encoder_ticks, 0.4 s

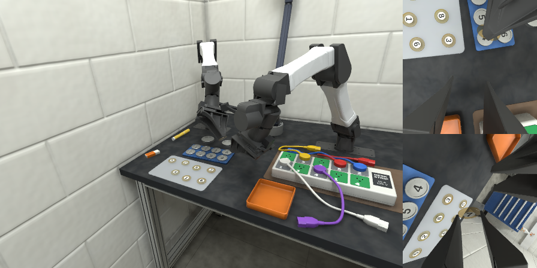R joints 32 -15 133 16 97 66, 358 -88 118, 68 29 -68, 35 69 64, 31. L joints 29 34 71 71 66 103, 395 -12 106, -15 -39 -91, -95 30 2, 48. Camera 1014 251 455, -77 -50 -40, -52 85 -7
2417,1875,3556,2228,3151,2803,31,2380,2437,2860,2851,2795,3218,48

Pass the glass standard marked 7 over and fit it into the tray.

2435,1855,3575,2222,3156,2843,30,2396,2437,2862,2836,2777,3282,48
